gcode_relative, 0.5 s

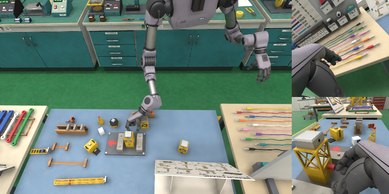R 489 -497 778, 59 -19 -79, -31 -95 0, 23, tips 15 28 125, 22 65 125, 5 66 125, -11 40 66, -27 37 60. L 395 329 968, 0 0 -100, -100 0 0, 96, tips 15 12 123, 26 -105 124, 5 -106 125, -16 -106 122, -40 -102 103. Base. Camera 1028 -508 1802, -61 12 -79, 24 97 -4

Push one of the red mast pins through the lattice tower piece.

T1 G91 G1 X-18.4 Y1.3 Z29.2 A0.8 B3.1 C0.2 S46.0
T1 M100 (thumb) -0.1 -12.6 0.0
T1 M100 (index) 1.5 13.4 0.6
T1 M100 (middle) 0.0 12.4 0.0
